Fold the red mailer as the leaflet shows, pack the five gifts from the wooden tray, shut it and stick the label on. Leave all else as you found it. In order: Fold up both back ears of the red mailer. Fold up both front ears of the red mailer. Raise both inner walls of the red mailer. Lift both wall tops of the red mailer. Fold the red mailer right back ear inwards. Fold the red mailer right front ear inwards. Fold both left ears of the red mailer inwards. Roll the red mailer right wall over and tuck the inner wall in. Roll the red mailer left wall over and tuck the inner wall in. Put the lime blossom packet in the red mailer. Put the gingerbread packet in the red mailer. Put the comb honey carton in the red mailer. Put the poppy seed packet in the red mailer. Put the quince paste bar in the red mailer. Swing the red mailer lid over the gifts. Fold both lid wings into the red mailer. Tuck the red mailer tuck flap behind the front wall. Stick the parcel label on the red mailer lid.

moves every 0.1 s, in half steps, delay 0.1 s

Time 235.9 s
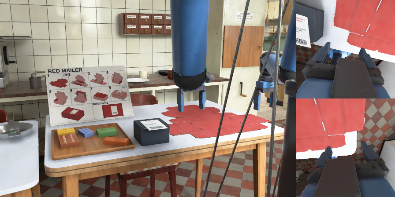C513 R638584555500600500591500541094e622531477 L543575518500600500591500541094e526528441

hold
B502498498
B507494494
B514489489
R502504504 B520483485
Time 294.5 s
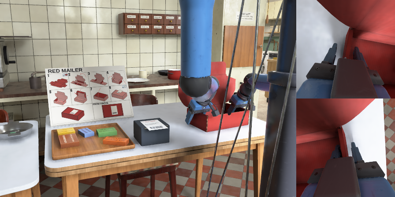C513 R608601581479585548592500540036e638536477 L553600557479585548592500540056e534536457

R502462494 L497408479498496499500
R504456493 L487406470494488495500
R504454493 L460444457485470487500
R502454494 L434484448476456482500
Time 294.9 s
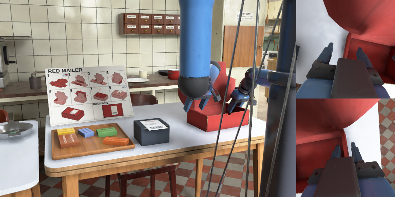C513 R608592580479585548592500540036e639536474 L552581553479587546590499544077e533536453

R502456494 L421502444473450479500
R507456495 L413506445476448479500
R517460499 L402504448479448482500
R528468501 L391502455483450485500
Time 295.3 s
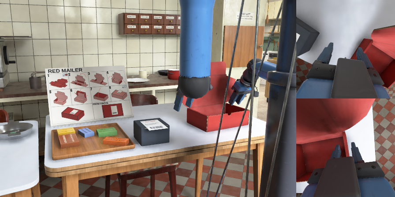C513 R609582579479585548592500540036e639535472 L535580541481596522568497573077e532536451

R539476505 L384502462489452491500
R542482507 L382502471494456498500
R543484509 L379502477497458500500
R545484510 L378500478499460502500
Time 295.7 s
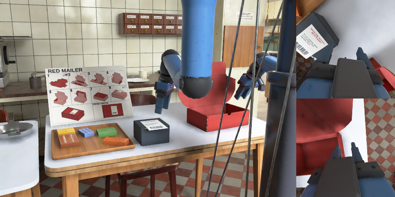C513 R617576579479585548592500540036e638535472 L510580533484599507538499593077e533536451

R543484509 L378500478499460502500
R543484509 L378500481499460502500
R543484509 L378504481499460502500
R543484509498502499500 L380510479500460503500
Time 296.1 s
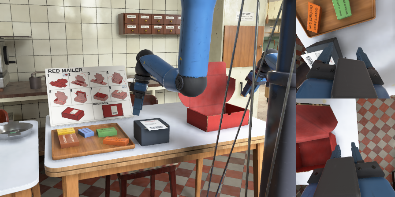C513 R627572581478585548592500540036e638536474 L483580529484599501508500600077e530536459

R543484509 L384526481500458503500
R542484507 L395544483499456502500
R534488506 L428552488500466500500
R523492504 L463548494502480501500
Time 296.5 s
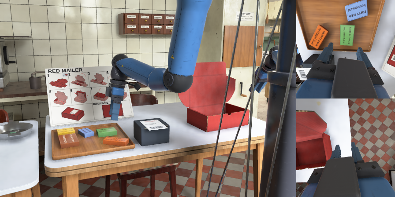C513 R637569583479585548592500540036e637536477 L458586525484599495476501597077e521534468

R513496501 L484530497
hold
hold
hold
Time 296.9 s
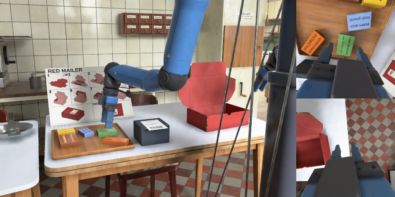C513 R640567583479585548592500540036e638536479 L453593524484599494468500595077e518533469

hold
hold
R501498498
hold
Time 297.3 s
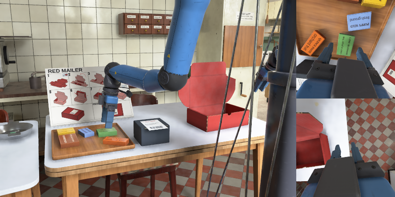C513 R640567583479585548592500540036e638536479 L453593524484599495468500595077e518533469

hold
hold
L497524500
L494546500500502500500
L496542499
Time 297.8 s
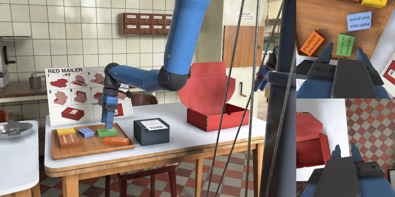C513 R640567583479585548592500540036e638536479 L453595524484599495468500595077e518533470

L498528499
L500514500
hold
hold
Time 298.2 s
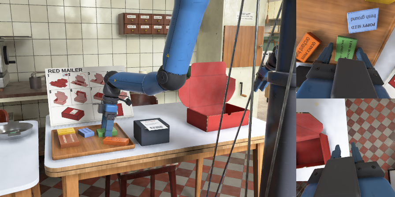C513 R640567583479585548592500540036e638536479 L452602524484599495469500595077e517533470

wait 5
L500498500500500500469
hold
hold
hold
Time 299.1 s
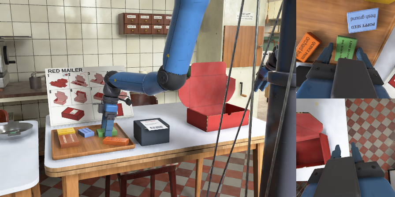C513 R640567583479585548592500540036e638536479 L453602524484599495469500595076e517533470

hold
hold
hold
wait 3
L501464498
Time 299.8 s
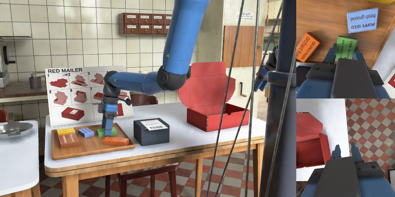C513 R640567583479585548592500540036e638536479 L452602524484599495469500595053e517533470

L506424500500502500500
L527406505500514500500
L556406509498528499500
L587430513498538499500
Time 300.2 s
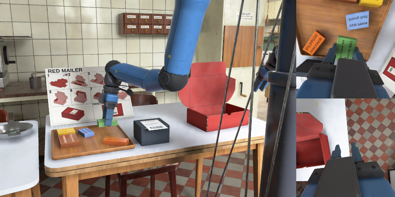C513 R640567583479585548592500539036e638536479 L455588524483598496473499596053e519534468

L609458518498542499500
L620480521498542499500
L623494520500540500500
L623500520500540500500
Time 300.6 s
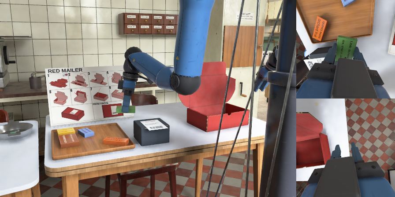C513 R640567583479585548592500539036e638536479 L477577528482598500503500600053e529535461

L622500519500540497500
L623500520500540497500
L625502522500538497500
L624502526500538497500
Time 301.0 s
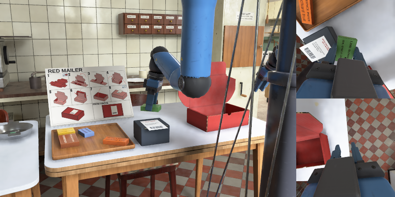C513 R640567583479585548592500539036e638536479 L504577532483598505533500595053e533536453

L621502532501536498500
L619502541501534498500
L618502548500534497500
L613502554498532499500
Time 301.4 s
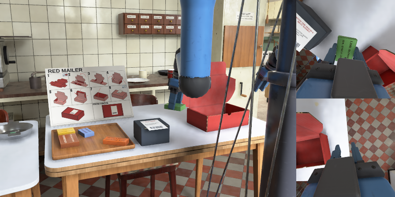C513 R640567583479585548592500539036e638536479 L531577539485598510557500582053e533536455

L610502559498530499500
L609500564500530497500
L609500564501528498500
L609502567501528498500
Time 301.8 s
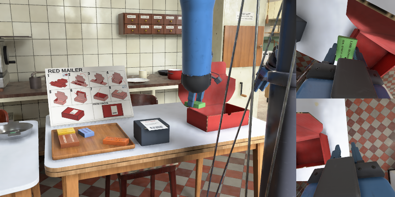C513 R640567583479585548592500539036e638536479 L555578551488598512574501567053e538534469

L609502567501528498500
L608500565501528498500
L603502561501528498500
L581510547500520497500
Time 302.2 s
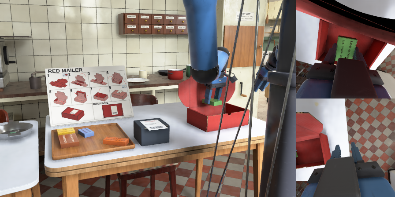C513 R640567583479585548592500539036e638536479 L576578564490598515585501552053e549528486

L553516531498514499500
R498498499 L525512514
L507502504
hold
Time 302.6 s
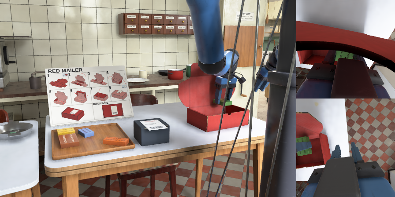C513 R640567583479585548592500539036e638536479 L592581573493599515592501540053e556523494

hold
L499532502
L499568502
L499584502
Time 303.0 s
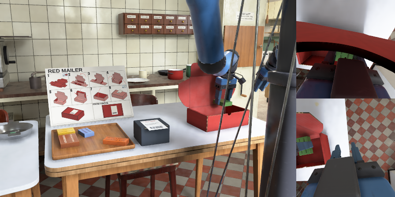C513 R640567583479585548592500540036e638536479 L592581573493599515592500540053e556523495

L499584502
L500560500
L500532500
L500512500
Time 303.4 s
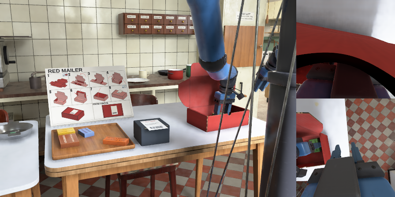C513 R640567583479585548592500539036e638536479 L592600573493599515592501540053e558521497

hold
hold
L500500500501500498535
hold
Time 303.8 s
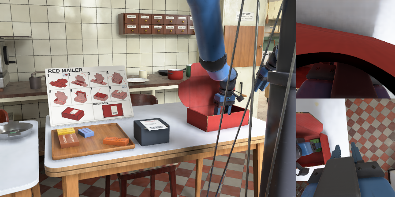C513 R640567583479585548592500540036e638536479 L592602573493599515592500540053e558520498

hold
hold
hold
hold
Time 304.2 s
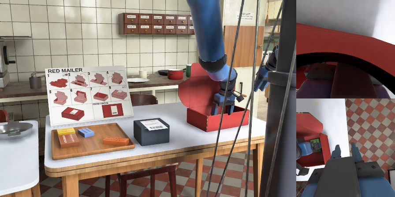C513 R640567583479585548592500540036e638536479 L592602573494599516592499540089e558521497

L501480498
L500446500
L497416497
L493398496499500502500
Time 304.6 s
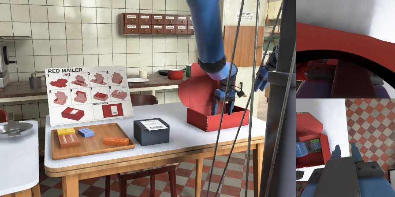C513 R640567583479585548592500540036e638536479 L592594573494599516592499540088e557522496

L469414481497500500500
L431456458494500498500
L405488441491500498500
L398498437491500498500
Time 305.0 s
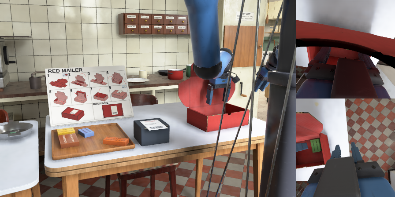C513 R640567583479585548592500540036e638536479 L581580567495599513592499540088e551527489

L397502436491500498500
L398504434491502498500
L399502436491502498500
L399502436491500498500
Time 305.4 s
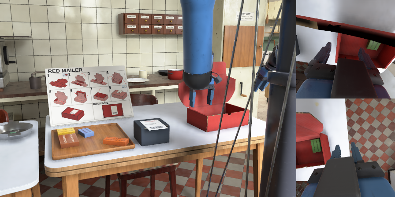C513 R640567583479585548592500540036e638536479 L559580553497600508592499539088e539533474

L397502439491500498500
L396502440493500499500
L393502443494500500500
L392502447494500500500
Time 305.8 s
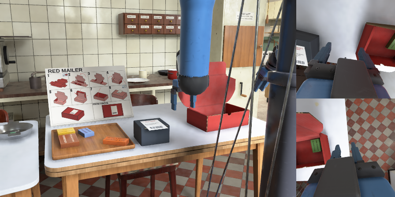C513 R640567583479585548592500540036e638536479 L536580540500600502592499539088e534535461

L391500452496500499500
L389500456
L388502460
L386502461499502502500
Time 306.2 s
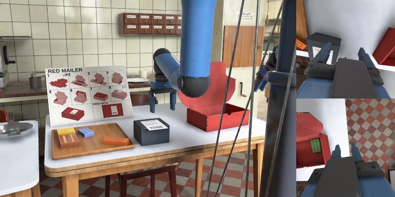C513 R640567583479585548592500540036e638536479 L511580530501600501592499538088e533536455

L386502461
L386500463
L386500463
L384500462
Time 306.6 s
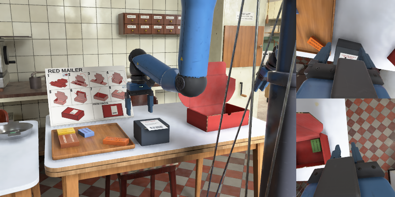C513 R640567583479585548592500540036e638536479 L486580523501600500593499538088e531536457

L384500462
L384500462
L386502463499502502500
L386506463
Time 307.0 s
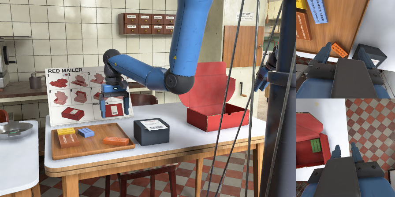C513 R640567583479585548592500540036e638536479 L461580515501600500593499537088e522535463

L386514463
L387520462
L389528463500502503500
L390534465
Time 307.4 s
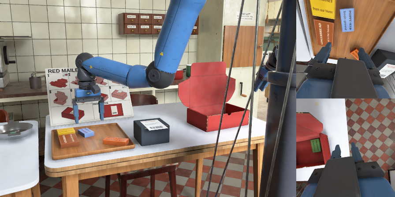C513 R640567583479585548592500540036e638536479 L436584507501600500593499536088e507531468

L410538469
L441540480
L470532489
hold
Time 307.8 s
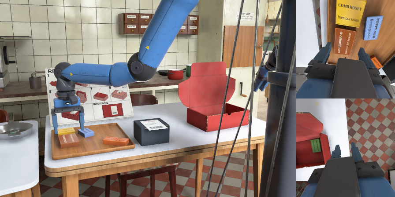C513 R640567583479585548592500540036e638536479 L419592502501600500593499536088e493525471

hold
hold
hold
L498502499500500500492
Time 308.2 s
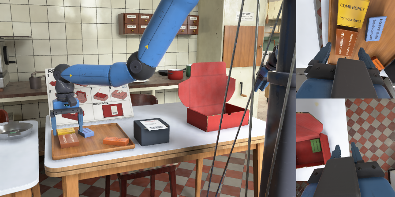C513 R640567583479585548592500540036e638536479 L419593501500600500593500536088e492524471

hold
hold
hold
hold
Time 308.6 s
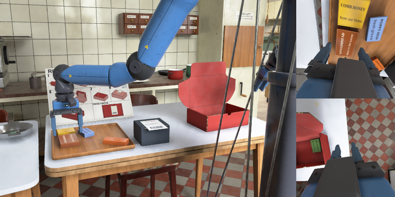C513 R640567583479585548592500540036e638536479 L418593501500600500593500536083e492524471

hold
L500512500
L499536502500498500500
L499544502
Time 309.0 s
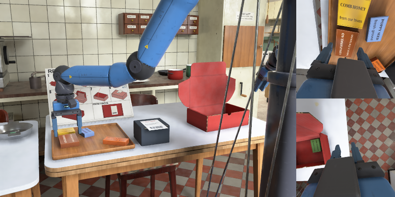C513 R640567583479585548592500540036e638536479 L419595501500600500593500536080e492524471

L500536500
L500520500
hold
L500500500
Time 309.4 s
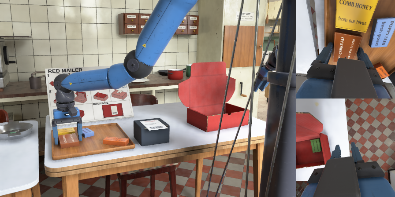C513 R640567583479585548592500540036e638536479 L418602502500600500593500537080e490523472

hold
hold
L500500500500500500481
hold
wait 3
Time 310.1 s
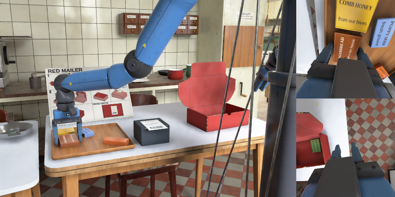C513 R640567583479585548592500540036e638536479 L418602502500600500593500537072e490523472

hold
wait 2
L500462500
L507426501
L538418512
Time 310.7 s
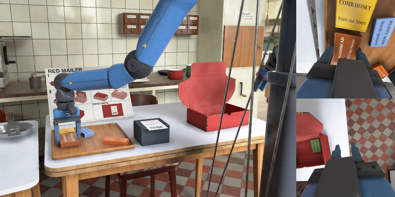C513 R640567583479585548592500540036e638536479 L418599502500600500593500537069e491523471

L572426524
L596440531498498499500
L608454534
L614468537
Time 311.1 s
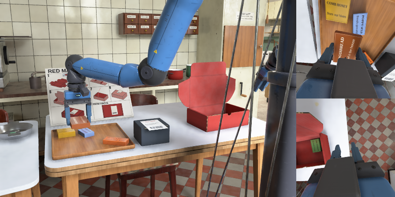C513 R640567583479585548592500539036e638536479 L432583506500600500593500537069e503529469

L616478538
L616488538
L616496538
L617498536
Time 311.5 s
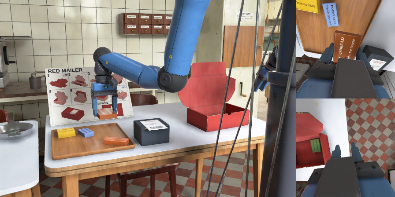C513 R640567583479585548592500539036e638536479 L457578514500600500593501538069e519534465

L619498538
L619500538501498498500
L619500538
L619500538
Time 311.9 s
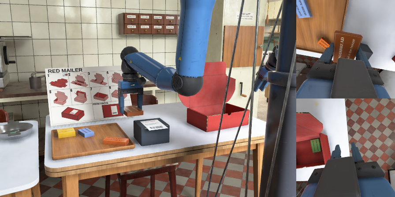C513 R640567583479585548592500539036e638536479 L483578522499600500592501538069e530536459

L617500536
L616500538
L617500539
L618500542
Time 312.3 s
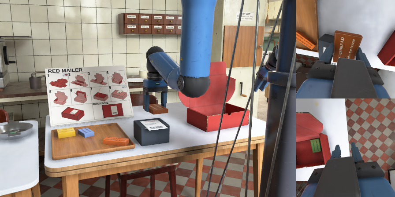C513 R640567583479585548592500539036e638536479 L509578530499600500592501538069e533536455

L615500545
L614500549
L612502551501498498500
L613502554
